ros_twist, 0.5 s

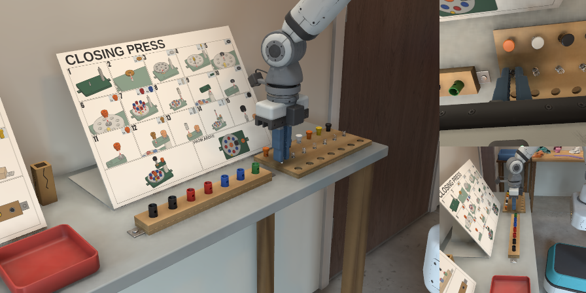R 494 245 22, 1 0 -100, 22 -98 0, 8. Camera -276 777 424, 83 -42 -38, -46 -89 -3

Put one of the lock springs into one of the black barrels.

twist: {linear: {x: -0.005, y: 0.018, z: 0.082}, angular: {x: 0.00, y: 0.00, z: 0.00}}
gripper: {position: 0.005}
